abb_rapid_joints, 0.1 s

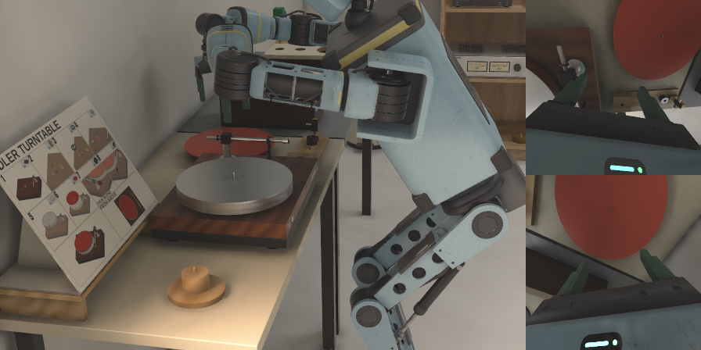R joints 117 49 -75 87 92 -101 -85, 564 -309 158, -6 8 -99, 84 55 0, 90. L joints 131 4 -89 88 99 -87 64, 468 -73 183, 1 -8 -100, -35 -93 7, 90. Torso joints 332. Base. Camera 101 1946 856, 14 -91 -39, -99 -13 -5
T_ROB_R: MoveAbsJ [116.8,48.9,-75.0,86.7,91.7,-100.6,-85.2], vmax, fine, tool0;
T_ROB_R: g_MoveTo 90.3;
T_ROB_L: MoveAbsJ [130.8,4.2,-88.8,88.3,98.7,-87.3,63.8], vmax, fine, tool0;
T_ROB_L: g_MoveTo 89.9;
Set_torso [332.3];
Set_base [0.0,0.0,0.0];

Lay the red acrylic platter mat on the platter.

T_ROB_R: MoveAbsJ [117.5,47.7,-77.5,83.4,90.9,-98.8,-89.8], vmax, fine, tool0;
T_ROB_L: MoveAbsJ [130.8,2.6,-88.6,87.8,97.6,-87.5,56.2], vmax, fine, tool0;
Set_torso [330.4];
Set_base [0.0,0.2,0.0];
